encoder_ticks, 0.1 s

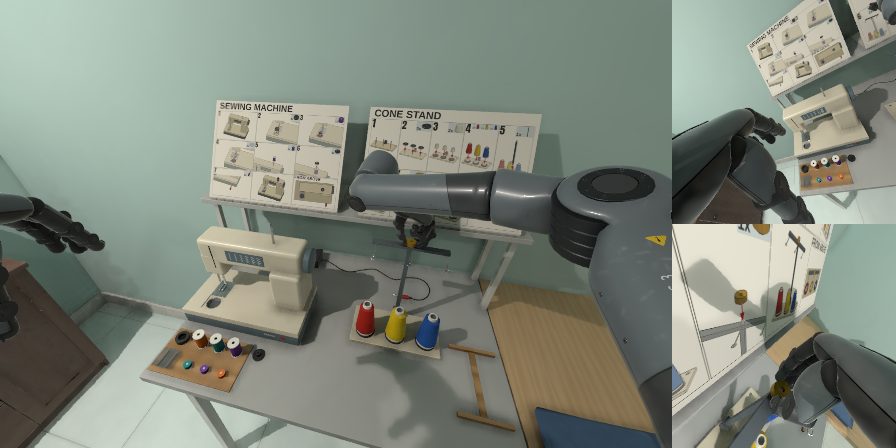R joints 97 44 -98 77 86 -103 142, 662 -226 319, 1 0 -100, -8 -100 0, 19, tips 17 30 123, 25 65 125, 6 65 124, -14 42 57. L joints -9 83 58 127 -87 99 -145, 360 299 518, 6 -4 -100, -100 -7 -5, 96, tips 17 13 122, 29 -106 123, 6 -107 125, -18 -107 121. Torso joints 734. Base. Head -3 34. Camera 139 -5 728, 83 -4 -56, -5 -100 0
3148,2553,931,2924,3021,877,3669,19,17,30,123,25,65,125,6,65,124,-14,42,57,1947,2996,2706,3495,1058,3177,399,96,17,13,122,29,-106,123,6,-107,125,-18,-107,121,734,0,0,2048,2013,2435

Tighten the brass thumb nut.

3176,2422,858,2680,3215,810,3805,4,19,46,118,24,56,121,6,58,121,-13,42,57,1947,2994,2705,3495,1057,3177,398,96,17,13,122,29,-106,123,6,-107,125,-18,-107,121,735,0,0,2048,2013,2435
